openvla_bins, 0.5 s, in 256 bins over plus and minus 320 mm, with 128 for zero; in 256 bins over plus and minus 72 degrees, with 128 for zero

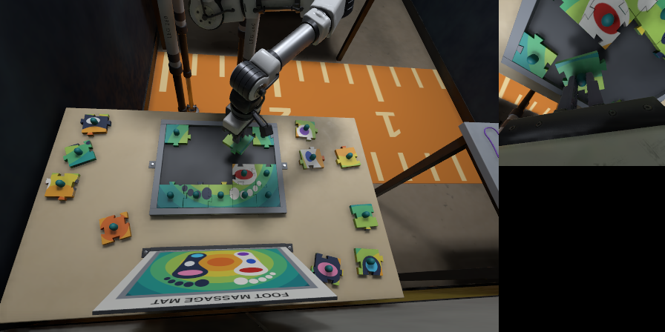R -31 -88 737, -13 43 89, -57 70 -42, 16. Base. Camera 711, 12 -43 -89

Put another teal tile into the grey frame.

156 140 139 135 105 80 1 128 128 128
